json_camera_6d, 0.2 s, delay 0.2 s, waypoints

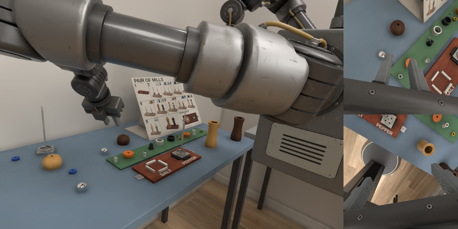R 186 -139 762, -8 96 28, -2 -28 96, 110. L -204 25 722, 5 56 83, 98 12 -14, 30. Camera 392, 9 -96 -28
{"right": {"position": [0.186, -0.139, 0.762], "rotation": [-0.996, -0.075, -0.044, -0.020, -0.284, 0.959], "gripper": 0.110}, "left": {"position": [-0.204, 0.025, 0.722], "rotation": [0.175, -0.821, 0.543, 0.983, 0.120, -0.136], "gripper": 0.030}}

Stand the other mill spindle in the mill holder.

{"right": {"position": [0.185, -0.139, 0.761], "rotation": [-0.996, -0.074, -0.047, -0.024, -0.285, 0.958], "gripper": 0.110}, "left": {"position": [-0.354, 0.025, 0.711], "rotation": [-0.072, -0.838, 0.541, 0.982, 0.034, 0.185], "gripper": 0.030}}
